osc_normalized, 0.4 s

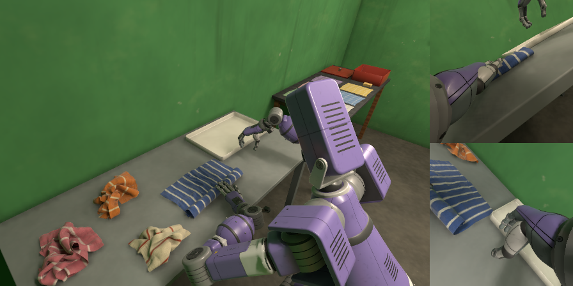R 575 -305 953, 0 0 -100, 94 35 0, 54, tips 15 12 124, 21 81 125, 4 81 125, -12 81 122. L 461 -37 819, 43 -26 -87, -85 21 -48, 30, tips 55 -104 74, 27 -143 97, 5 -153 102, -17 -145 97. Base. Camera 5 653 1702, 53 -64 -56, -75 -66 5

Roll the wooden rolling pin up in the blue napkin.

[0.000, 0.000, 0.000, 0.000, 0.000, 0.000, -0.12, 0.000, 0.000, 0.000, 0.000, 0.000, 0.000, 0.000, 0.000, 0.000, 0.000, 0.000, 0.000, 0.056, 0.001, -0.004, -0.004, 0.001, 0.006, 0.39, 0.000, 0.000, 0.000, 0.000, 0.000, 0.000, 0.000, 0.000, 0.000, 0.002, 0.004, 0.006, 0.000, 0.000, 0.000]
